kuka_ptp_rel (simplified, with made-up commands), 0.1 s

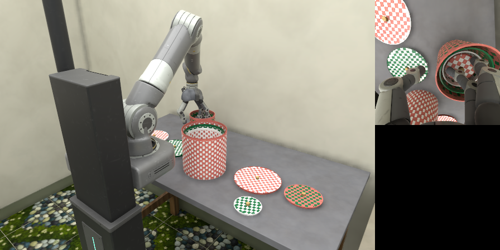R joints 2 43 31 94 -40 60 45, 605 211 123, -3 2 -100, 92 -40 -4, 51, tips 0 -42 175, 30 86 180, 0 32 181, -30 86 179. Torso joints 773. Base. Camera -487 -698 718, 69 60 -41, 64 -77 -3

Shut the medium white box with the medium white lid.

GRIP(52.2)
